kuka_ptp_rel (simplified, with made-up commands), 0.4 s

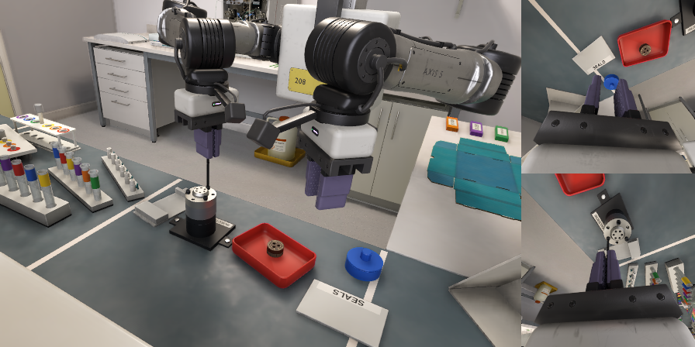R joints 99 5 -97 59 101 -90 161, 628 9 169, 0 0 -100, 95 -30 0, 3. L joints 95 27 -84 56 89 -99 -13, 681 247 189, 0 0 -100, -68 -73 0, 24. Torso joints 221. Base. Camera 1070 363 414, -78 -43 -46, -51 86 6

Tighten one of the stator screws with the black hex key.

R: PTP_REL {A1 -0.34, A2 0.02, A3 0.84, A4 -0.05, A5 -0.75, A6 -0.56, A7 -23.13}
R: GRIP(0.0)
L: PTP_REL {A1 -0.05, A2 0.01, A3 -0.01, A4 0.01, A5 -0.02, A6 0.05, A7 0.00}
